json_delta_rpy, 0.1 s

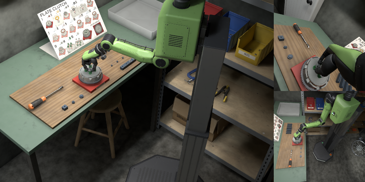R 511 -166 975, 0 -4 -100, 100 2 0, 8, tips 15 31 124, 15 64 125, 7 45 75, -10 41 67. Base. Camera -66 1321 2317, 15 -71 -69, -97 -24 4

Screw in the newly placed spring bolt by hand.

{"arm": {"thumb": {"thumb_x": -5.5, "thumb_y": 0.8, "thumb_z": 0.0}, "index": {"index_x": 5.7, "index_y": -1.8, "index_z": 0.0}}}
